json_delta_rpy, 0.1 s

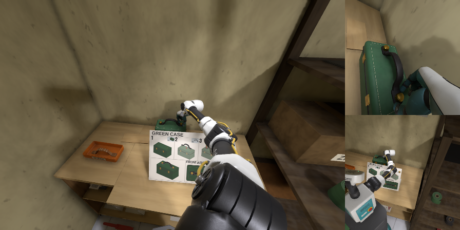R 412 -708 946, 0 0 -100, 97 -24 0, 15, tips 15 26 124, 15 68 126, 7 44 74, -10 40 66, -21 39 59. Base. Head -54 37. Camera 41 -78 1568, 47 -65 -60, -81 -58 0

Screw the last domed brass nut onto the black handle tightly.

{"arm": {"position": {"x": -0.6, "y": -0.9, "z": -0.1}, "grip": 0.09, "thumb": {"thumb_x": 0.0, "thumb_y": -4.0, "thumb_z": 0.0}, "index": {"index_x": 0.0, "index_y": 3.0, "index_z": 0.0}}}
